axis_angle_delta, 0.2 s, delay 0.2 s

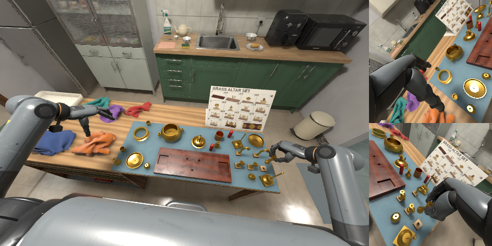R 406 -407 190, -7 13 -99, 90 43 0, 9, tips 17 32 123, 25 58 124, 6 56 124, -14 43 57. L 413 433 316, 1 0 -100, -88 48 -1, 96, tips 17 13 122, 29 -106 123, 6 -107 125, -18 -107 121. Base. Camera 124 8 774, 60 7 -80, 11 -99 0

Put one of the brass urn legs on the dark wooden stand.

right position: 0.0 11.0 -0.4; rotation: -0.28 -0.15 0.95 7.3; gripper: 0.0; thumb: 0.2 1.6 -0.5; index: -0.1 -1.1 -0.4; middle: 0.0 -0.7 -0.3; ring: 0.0 -0.1 0.0
left position: 0.0 0.0 0.0
base: 0.0 0.0 0.0
